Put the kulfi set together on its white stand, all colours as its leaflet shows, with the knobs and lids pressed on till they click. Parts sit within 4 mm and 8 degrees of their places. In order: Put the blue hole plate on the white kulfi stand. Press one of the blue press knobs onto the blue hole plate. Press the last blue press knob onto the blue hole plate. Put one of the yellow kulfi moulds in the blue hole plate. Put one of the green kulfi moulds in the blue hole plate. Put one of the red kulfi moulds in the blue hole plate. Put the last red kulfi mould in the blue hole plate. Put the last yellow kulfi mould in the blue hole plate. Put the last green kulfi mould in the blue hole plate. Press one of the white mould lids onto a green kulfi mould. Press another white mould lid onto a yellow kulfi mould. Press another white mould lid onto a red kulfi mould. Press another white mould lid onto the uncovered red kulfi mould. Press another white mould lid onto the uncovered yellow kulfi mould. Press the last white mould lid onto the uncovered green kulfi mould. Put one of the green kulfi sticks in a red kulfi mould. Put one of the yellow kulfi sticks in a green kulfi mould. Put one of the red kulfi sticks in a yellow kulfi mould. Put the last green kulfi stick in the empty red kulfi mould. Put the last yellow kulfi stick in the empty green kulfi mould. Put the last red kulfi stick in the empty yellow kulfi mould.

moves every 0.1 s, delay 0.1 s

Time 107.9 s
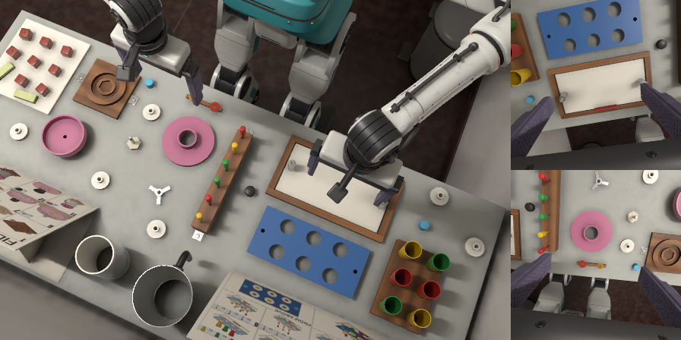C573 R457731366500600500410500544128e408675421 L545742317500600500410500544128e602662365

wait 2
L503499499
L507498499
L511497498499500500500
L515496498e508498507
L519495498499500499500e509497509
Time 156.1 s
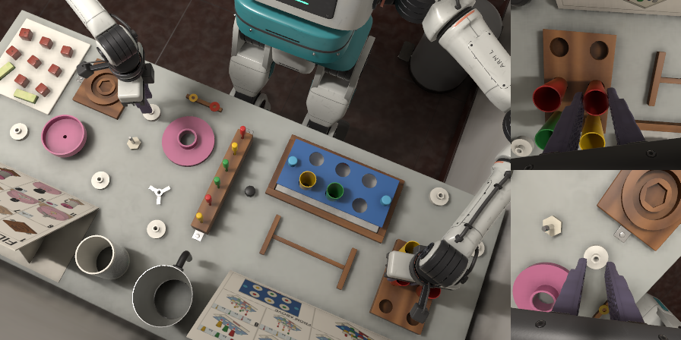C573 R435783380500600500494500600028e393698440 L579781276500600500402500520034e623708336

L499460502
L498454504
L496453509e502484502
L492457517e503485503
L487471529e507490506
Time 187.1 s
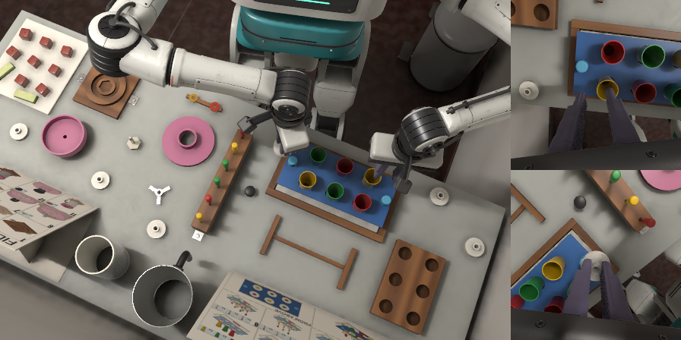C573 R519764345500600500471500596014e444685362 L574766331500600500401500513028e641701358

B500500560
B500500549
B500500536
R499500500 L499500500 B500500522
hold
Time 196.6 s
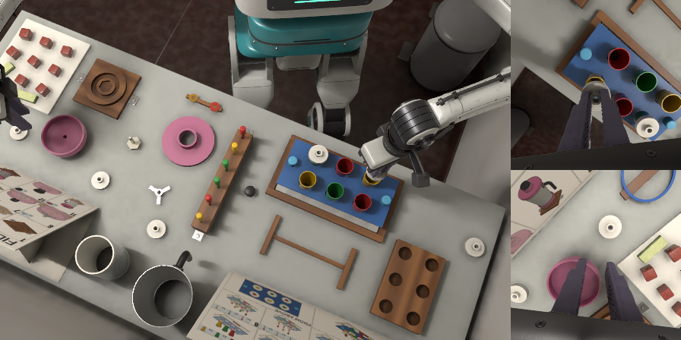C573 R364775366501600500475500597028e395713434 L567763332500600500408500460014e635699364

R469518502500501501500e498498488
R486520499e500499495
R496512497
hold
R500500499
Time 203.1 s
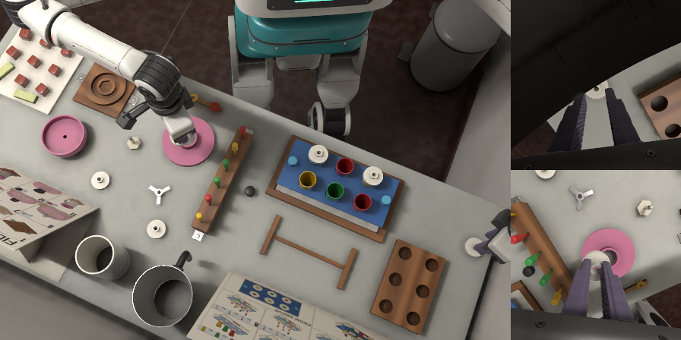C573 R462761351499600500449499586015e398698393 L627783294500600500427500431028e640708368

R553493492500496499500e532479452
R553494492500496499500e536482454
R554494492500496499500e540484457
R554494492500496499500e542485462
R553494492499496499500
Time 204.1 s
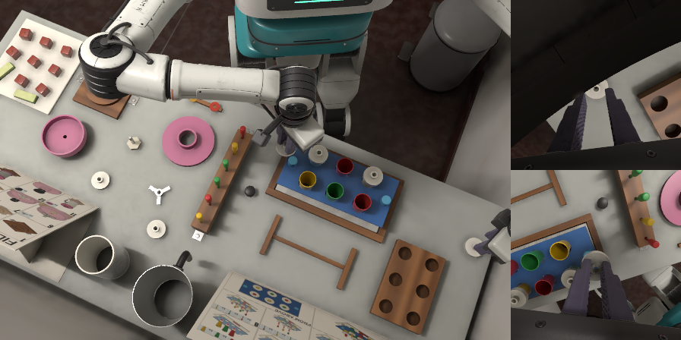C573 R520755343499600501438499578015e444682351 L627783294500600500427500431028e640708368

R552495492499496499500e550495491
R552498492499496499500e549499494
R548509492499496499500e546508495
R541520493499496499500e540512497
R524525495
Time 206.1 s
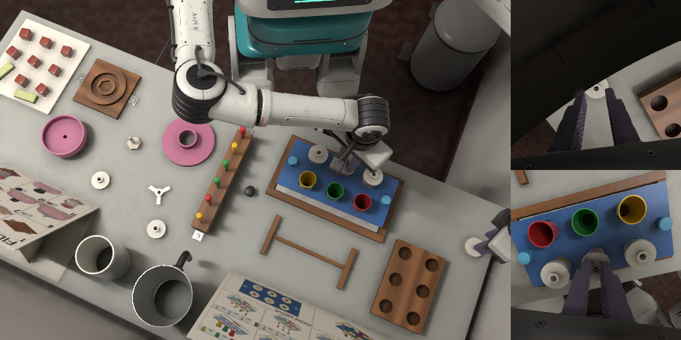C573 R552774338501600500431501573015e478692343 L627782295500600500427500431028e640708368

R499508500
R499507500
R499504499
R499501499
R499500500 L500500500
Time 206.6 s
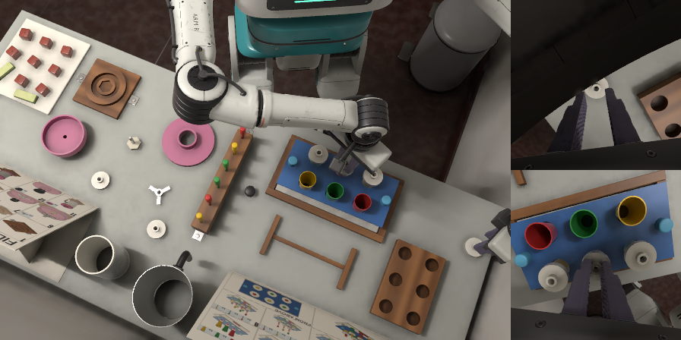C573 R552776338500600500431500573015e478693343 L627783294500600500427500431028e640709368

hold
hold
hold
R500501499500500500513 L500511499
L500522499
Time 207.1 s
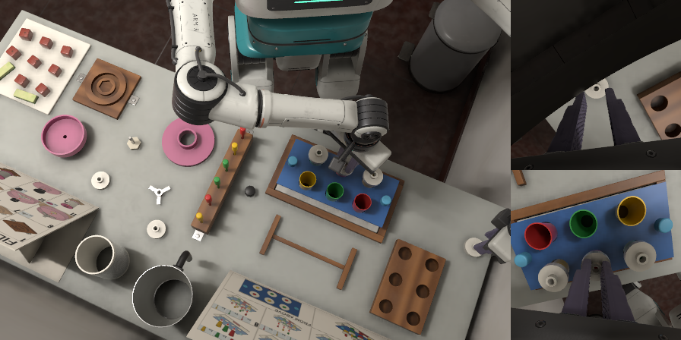C573 R552775338500600500431500573015e478692343 L627783294500600499427500431028e641709368

L500525500
L500522500
L500517500
L500511499
hold
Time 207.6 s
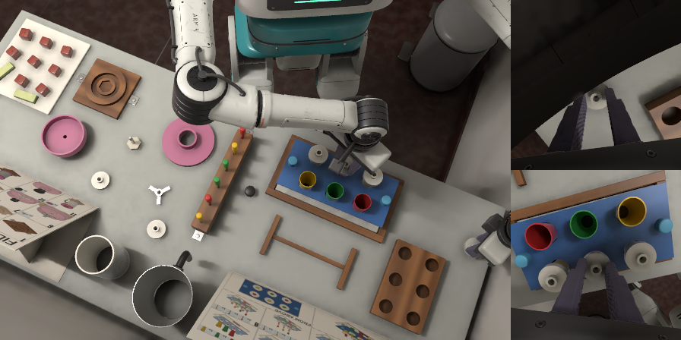C573 R552776338500600500431500573028e478693343 L627794294500600500428500431028e639714368

hold
L500500500500500500472
hold
hold
hold
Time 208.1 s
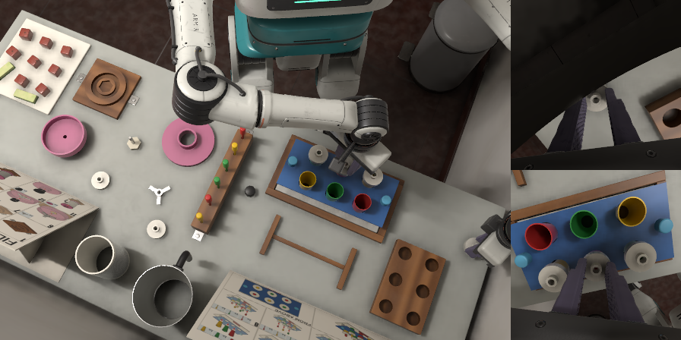C573 R552776338500600500431500573028e478693343 L627795294500600500427500431028e639714368

hold
hold
hold
hold
R497485500 L499485500e502491500
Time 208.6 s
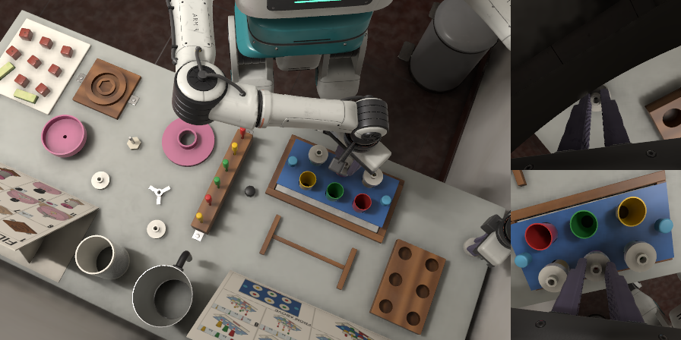C573 R552776338500600500431500573028e478693343 L627795294500600500427500431014e639714368

R492470500 L497468501e505482501
R476468500 L491456503e505479501
R459475500 L484454506e505480503
R449485499 L474457509e503482502
R445494499 L465463512e500484500
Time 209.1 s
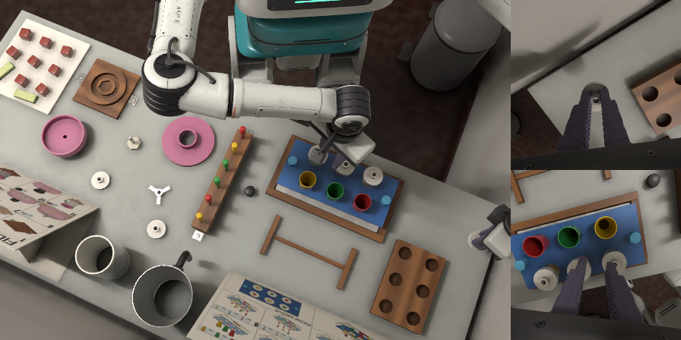C573 R539763338501600499431501573028e467686345 L622776296500600499427500431014e641706369

R444500498501499501500 L459470514e497485498
R445503498 L455477515
R445505499 L453482516
R444505499e452504522 L451485516
R444506499e453504526 L450489517
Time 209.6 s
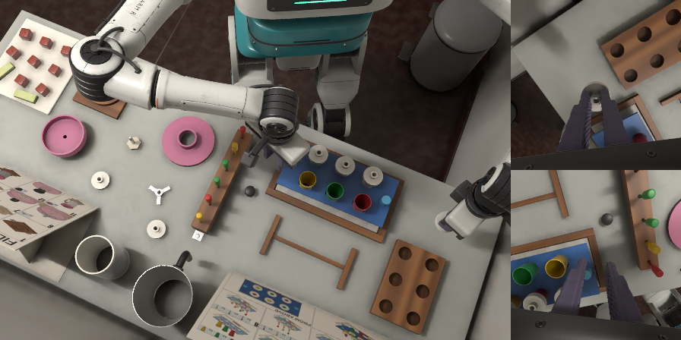C573 R508763337501600500431501572028e438687352 L598762304501600499428500431014e639699368

R445506499e456507529 L450491517
R445506499e459509532 L450493517
R445505499 L450494516
R445505499 L450498516
R445505499 L454503516
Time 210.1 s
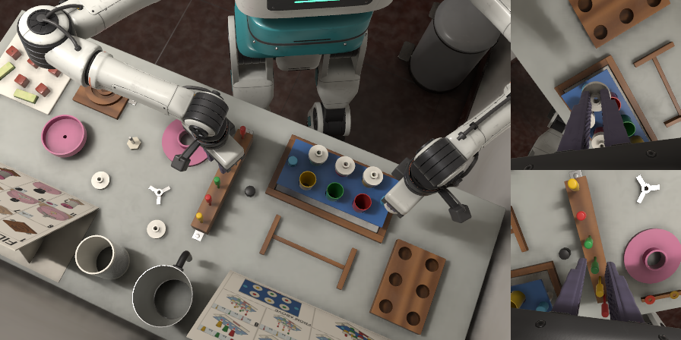C573 R478766336501600500431501572028e413691369 L571757313501600499428500431014e630696361

R445506499 L471513510
R445506498 L489519504
R446505499 L498514501
R445505499 L500505500
R445506499
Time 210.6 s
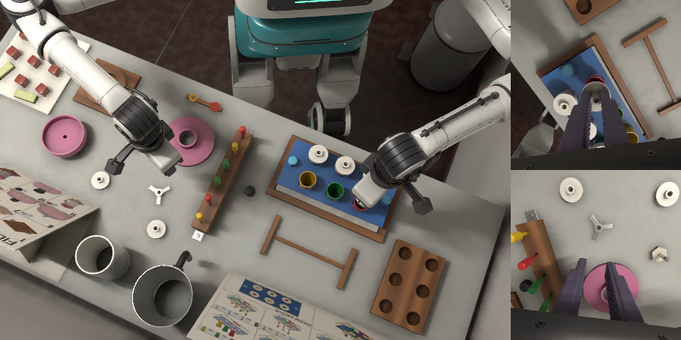C573 R448769336501600500431500572028e399699391 L560763317500600500428500431014e623699358

R445507498
R445507498
R446509499
R447513499
R452517499
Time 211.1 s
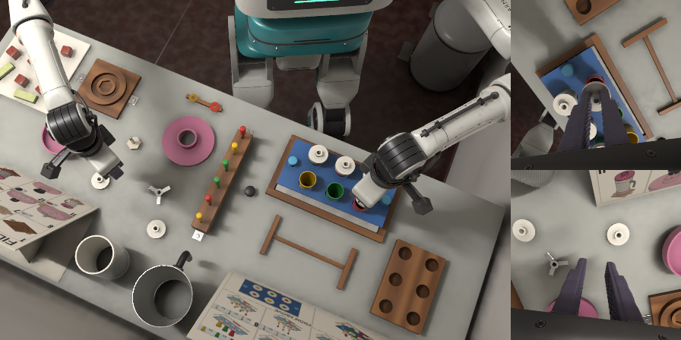C573 R421773335501600500431500572028e394703406 L560763317500600500427500431014e623699358

R469521499
R487522499
R498515499
R500505500
hold
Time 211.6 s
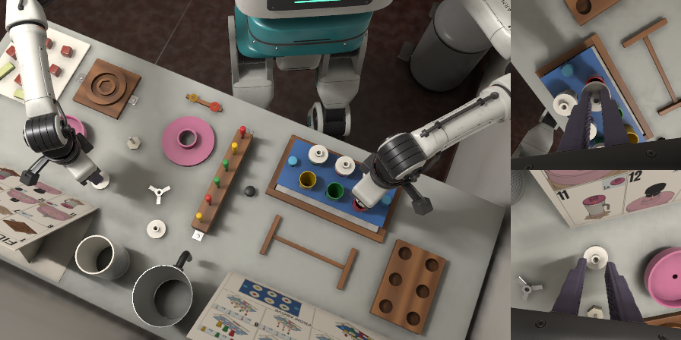C573 R407783335500600500431500572028e394705408 L560763317500600500427500431014e623699358

hold
L500512500
L501523500
L501524500
L500518500
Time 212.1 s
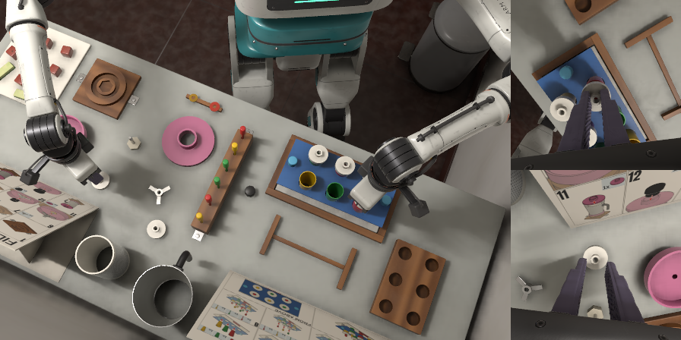C573 R406783335500600500431500572028e394705408 L560770317500600500427500431014e623702357

L500513500
L500510500
L500509500
L500509500
hold
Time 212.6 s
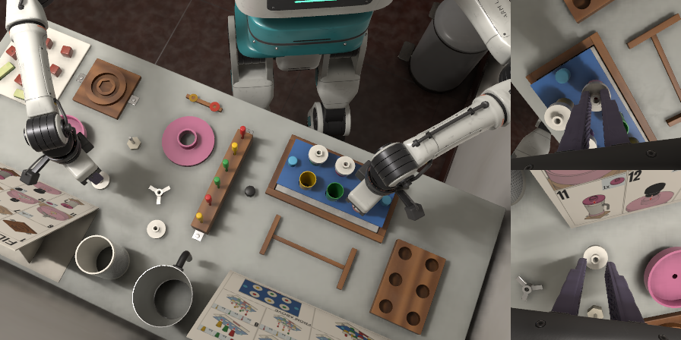C573 R407783335500600500431500572028e394705408 L560775317500600499427500431014e623705357

hold
L501503500
L501500500
hold
L500499500
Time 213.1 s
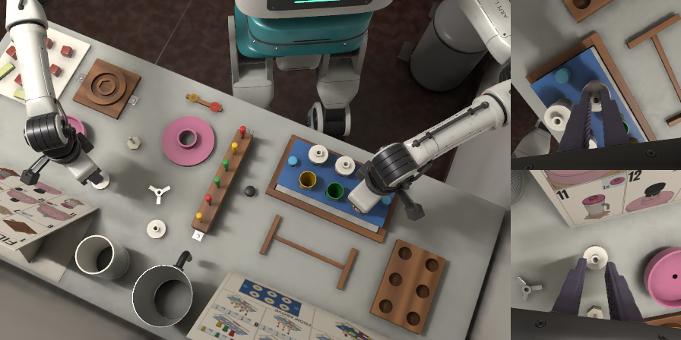C573 R407783335500600500431500572028e394705408 L560775317500600500427500431014e624705358

hold
L500500500
R500502500 L500500500500500500513
R501511500
R501521500
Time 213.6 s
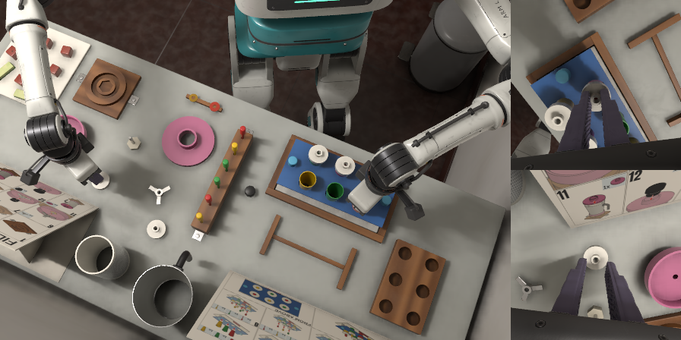C573 R407784335500600500431500572028e394705408 L560775317500600500427500431014e624705358

R500524501
R500522500
R500517500
R500510500
R500504500
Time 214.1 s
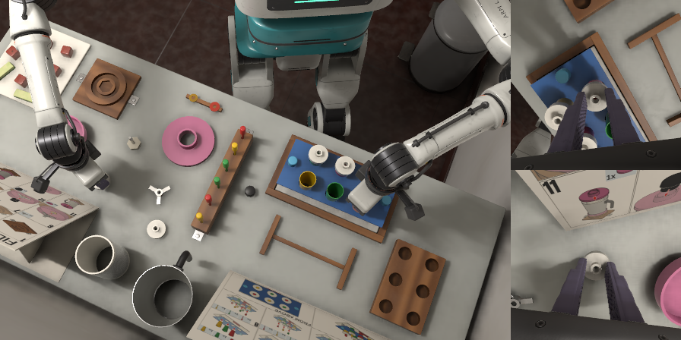C573 R407795335500600500431500572028e394705406 L560775317500600500427500431027e624705358

hold
R500501501500500500472
hold
hold
R500501500
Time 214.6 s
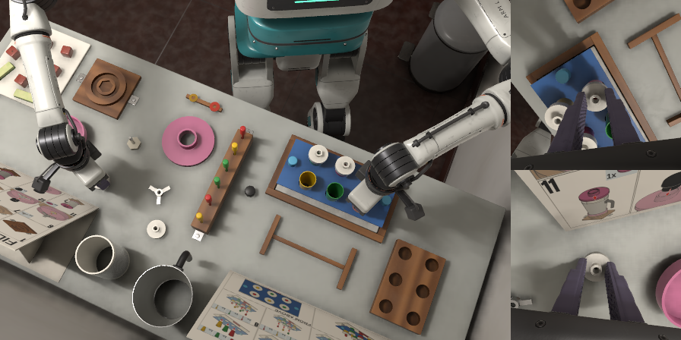C573 R407795335500600500431500572018e394705406 L560775317500600500427500431027e624705358

hold
hold
hold
hold
R500485500 L502487500
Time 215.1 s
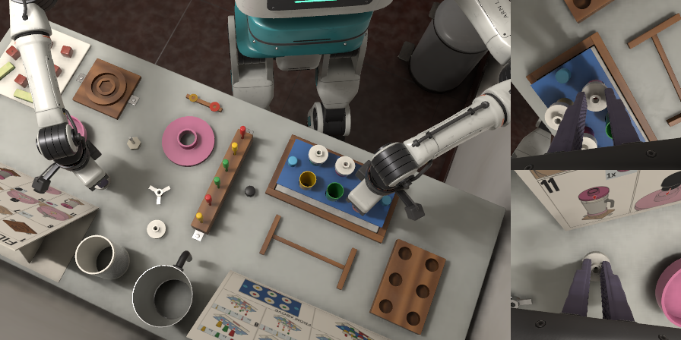C573 R407795335500600500431500572015e394706406 L560775317500600500427500431027e624705358

R502467499 L506474502
R510455499 L519471509e518482510
R519454500 L533477515e531486518
R533463499 L542484518
R545475498 L545490519
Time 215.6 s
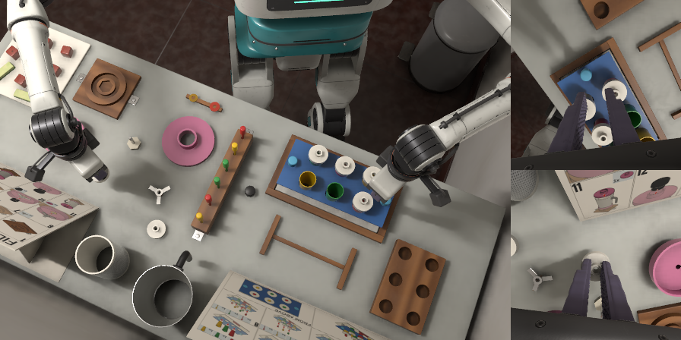C573 R413776335500600499431500572015e394705408 L571763321500600499427499431027e631699362

R552485498 L545495519
R555490498 L545497519
R555492498 L546498519
R555491497e511489469 L546498519
R555491498 L545498519
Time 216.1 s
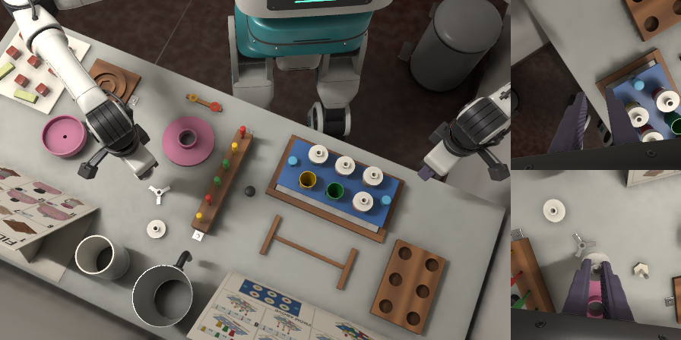C573 R441768334499600500431499572015e397702396 L596761332500600499427499431027e651700379

R554491498 L542498518e522500536
R555492498 L534499515e516498530
R555492498 L523499510
R554491498 L512499505
R554491497
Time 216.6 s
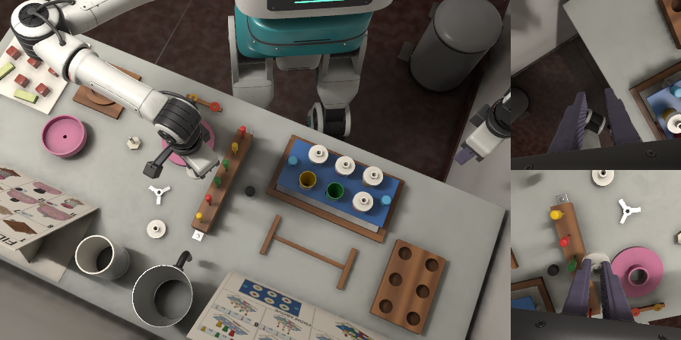C573 R469764333499600500431499572015e407696375 L613760339500600499427499431027e662700397

R555492497e535488465
R555492498e540487467
R555491498e540489471
R554491497e542492474
R554491498e545492477
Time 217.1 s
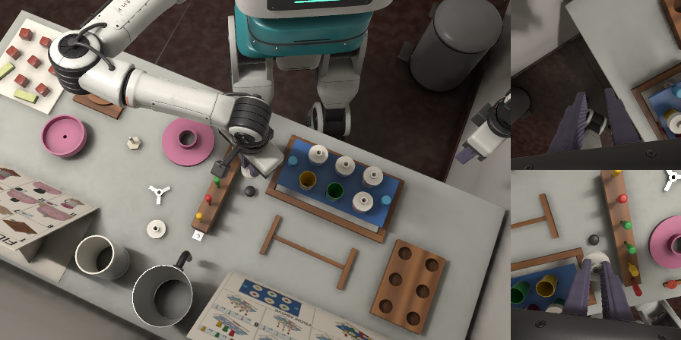C573 R502759331499600500431499572015e428690356 L614760340500600500427500431027e662700397

R554493498e547493480
R554498497
R549506498
R530516499
R510522500
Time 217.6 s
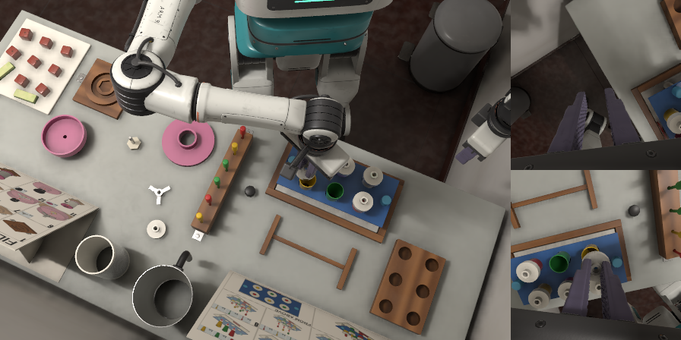C573 R529758330499600500431499572015e455687346 L614760339500600500427500431027e662700397

R501516500
hold
hold
hold
R499512499
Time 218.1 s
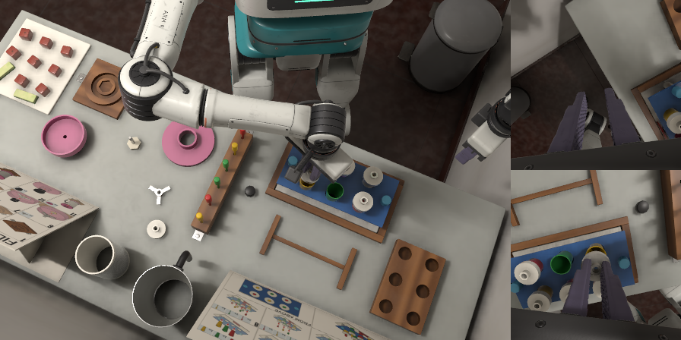C573 R530764330500600500431500572015e457690345 L614760339500600500427500431027e662700397

R498523499
R499524499
R500518499
R500513500
R500511500
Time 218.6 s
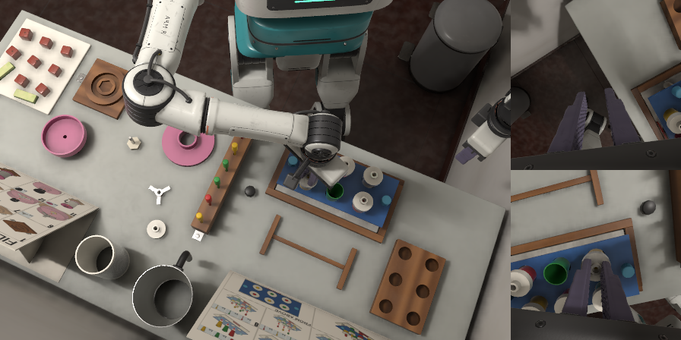C573 R530773330500600500431500572015e457695344 L614760339500600500427500431027e662700397

R500511500
R499513499
R498512498
hold
R499504500
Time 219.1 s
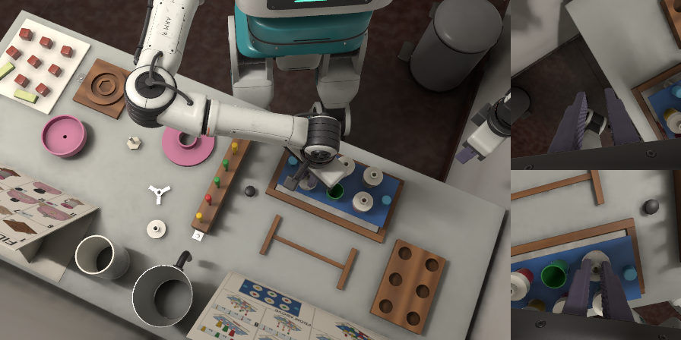C573 R530776330500600500431500572015e457697344 L614760340500600500427500431027e662700397

R499501500
R499500500
hold
L500500500
hold
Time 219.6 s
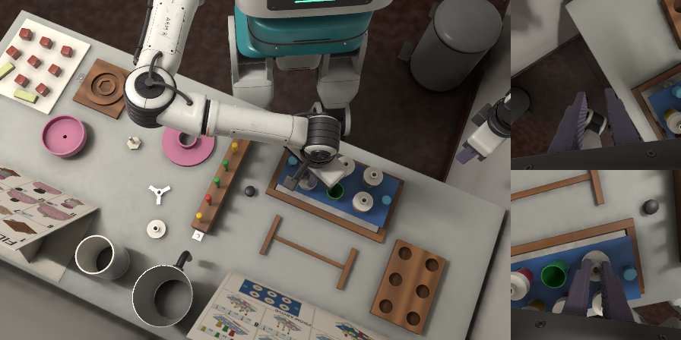C573 R530776330500600500431500572015e457697344 L614760340500600500427500431027e662700397

R499500500500500500513
hold
hold
hold
hold
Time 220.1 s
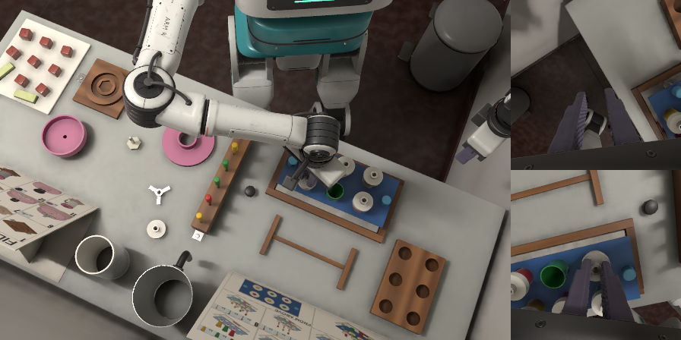C573 R530775330500600500431500572022e457697344 L614760339500600500427500431027e662700397

hold
hold
hold
R497486499
R490474497
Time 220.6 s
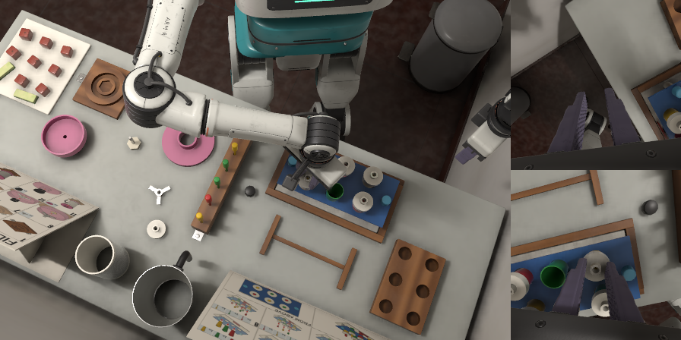C573 R530775330500600500431500572028e457697344 L614760339500600500427500431027e662700397

R474475492
R458483488e463490512
R450490486e459494515
R449495486e461499516
R449498486e464501517
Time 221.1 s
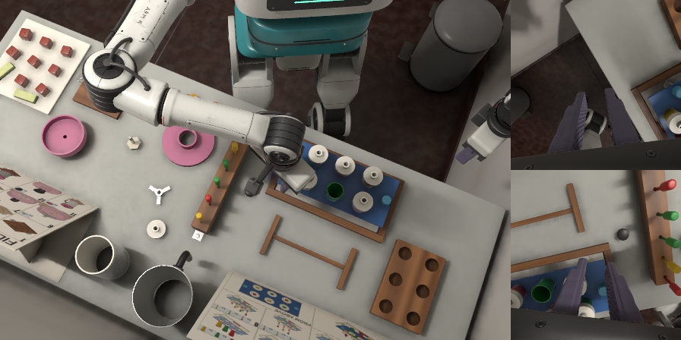C573 R511765324501600500431501572028e442691349 L614760339500600500427500431027e662700397

R449499486
R448501486
R448502485
R449503485
R449504486
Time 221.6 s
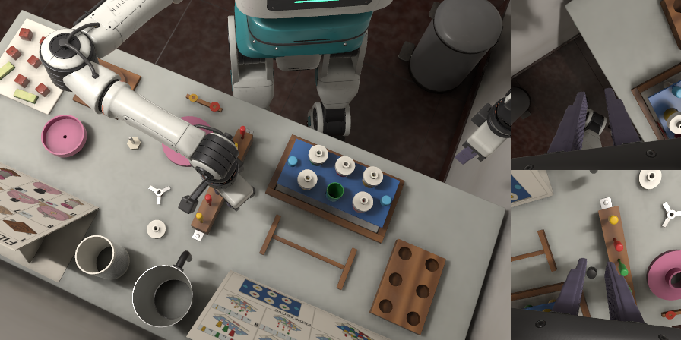C573 R483765317501600500431501572028e423694360 L614760340500600500427500431027e662700397

R449505486
R449507485
R450510485e486503515
R452514486
R457521488
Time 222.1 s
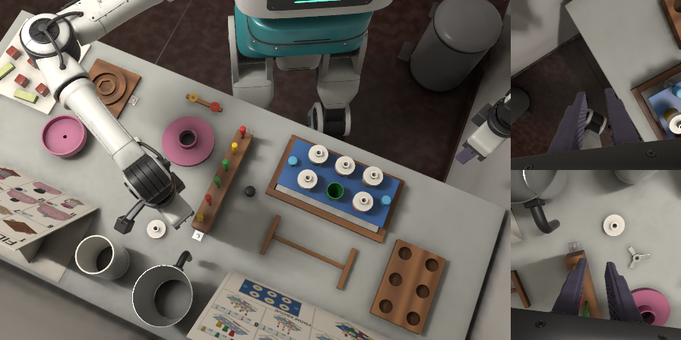C573 R457768310501600500431500572028e412697369 L614760340500600500427500431027e662700397

R463529490
R478530494
R493525498
R500514500
hold
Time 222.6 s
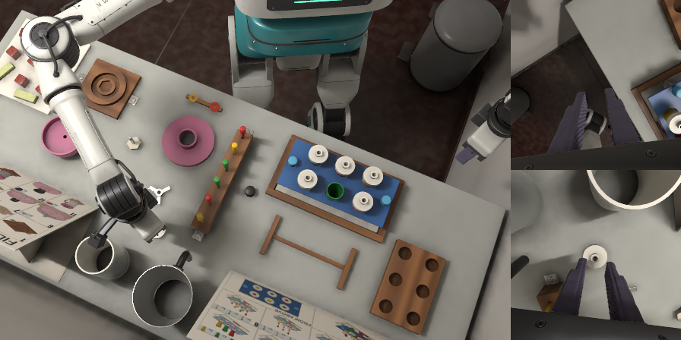C573 R442783305500600500431500572028e409702372 L614760339500600500427500431027e662700397

hold
R500500499500501500500
hold
hold
R501511501
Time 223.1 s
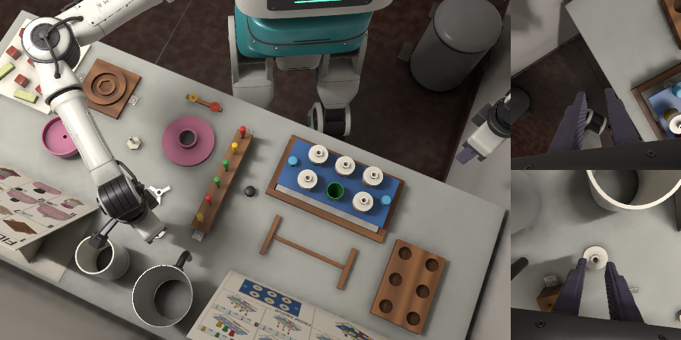C573 R442783305500600500431500573028e410703372 L614760339500600500427500431027e662700397

R501521501
R501524500
R501522500
R500516500
R500510500
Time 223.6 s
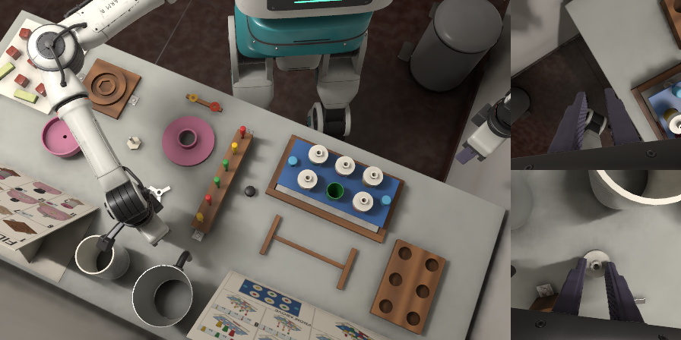C573 R443793305500600500431500573028e411706370 L614760339500600500427500431027e662700397

hold
R500502500
R500501500500500500472
hold
hold
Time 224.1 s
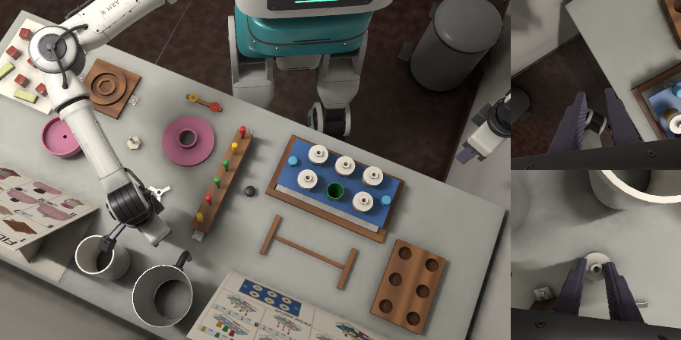C573 R443795305500600500431500573027e411707370 L614760340500600500427500431027e662700397

hold
hold
hold
R500485500500499500500
R502469500
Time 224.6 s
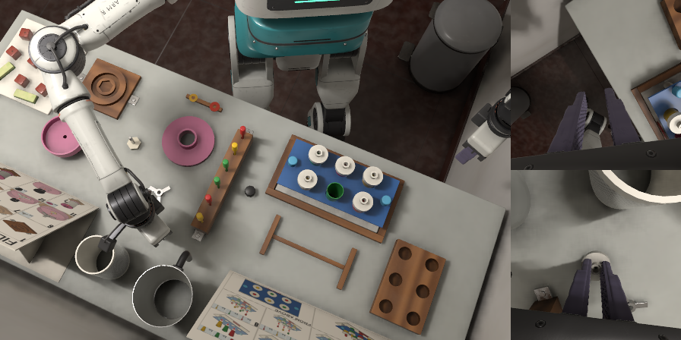C573 R443795306500600500431500573014e411707370 L614760340500600500427500431027e662700397

R508456501500497500500e499481502
R515453503500494500500
R525455505500493500500
R534461507501493500500
R541468507501493500500
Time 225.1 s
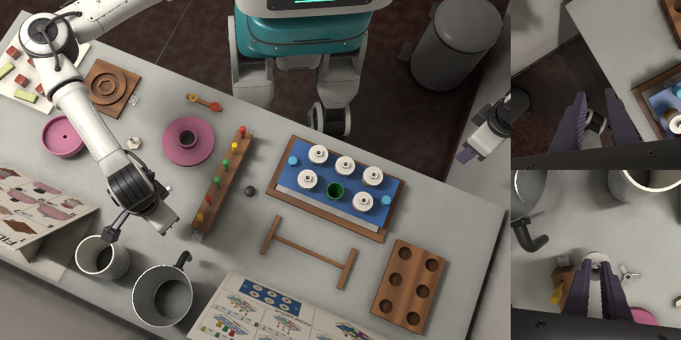C573 R449773306500600499426501567014e410699371 L614760340500600500427500431027e662700397

R545474507501493500500
R548480509500494500500
R551484509500494500500
R552488509500493500500e525490480
R552492509500493499500e527489481
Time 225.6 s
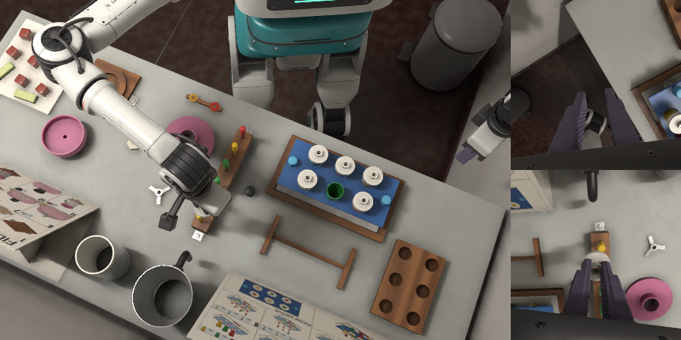C573 R477759311499600500417500556014e419693362 L614760340500600500427500431027e662700397

R552495509500493499500
R552496509501493499500
R553497509501494499500
R553498510500494499500
R552498510499493500500
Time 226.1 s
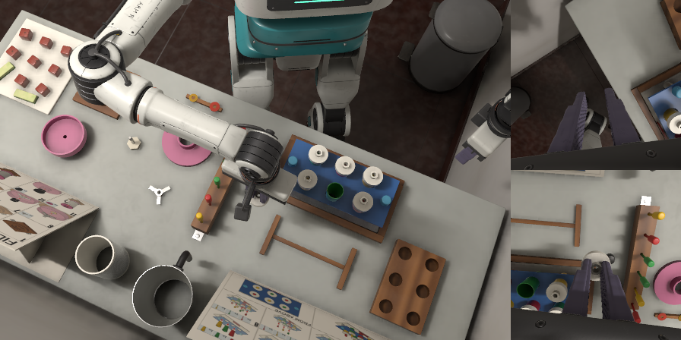C573 R506757316500600501411500545014e437689351 L614760339500600500427500431027e662700397

R552498509499493500500
R553500509500493499500e543496489
R553502509500493499500
R551504509500493499500
R547509509500494499500
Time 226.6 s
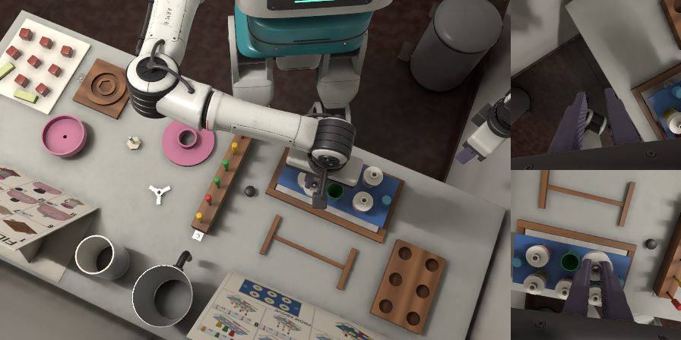C573 R534757322499600500406499533014e461688345 L614760339500600500427500431027e662700397

R531515505499496499500
R513519502
R502514500
hold
hold
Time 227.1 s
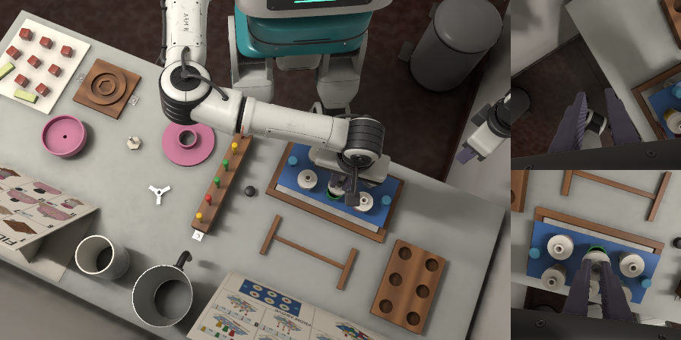C573 R546763324500600500404500528014e473692343 L614760339500600500427500431027e662700397

hold
R499512500
R499523500
R499524500
R500518500
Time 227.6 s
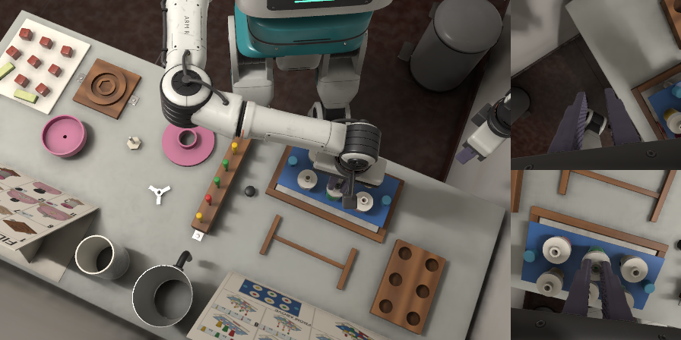C573 R545770324500600500404500529014e473694343 L614760339500600500427500431027e662700397

R500514500
R500511500
R500509500
R500508500
R500509500
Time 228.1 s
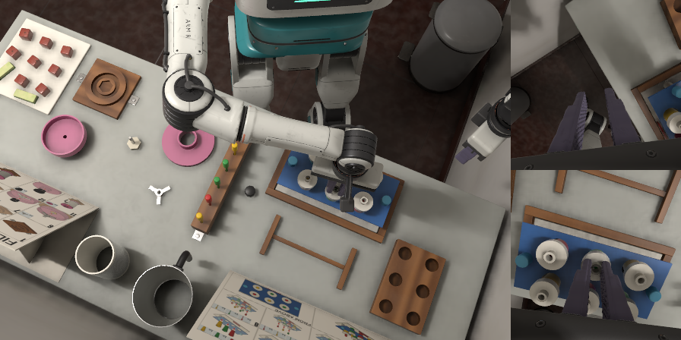C573 R545775324501600500404501529014e473698342 L614760340500600500427500431027e662700397

R499507500
R499504500
R499501500
R499500500
hold
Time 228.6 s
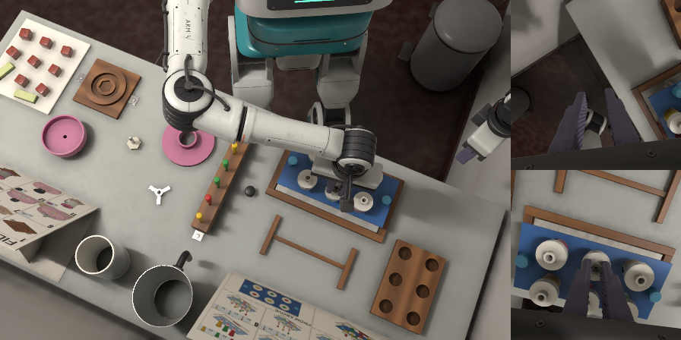C573 R545775324501600500404501528014e473698342 L614760340500600500427500431027e662700397

R500500500
hold
R500500500500500500514
hold
hold
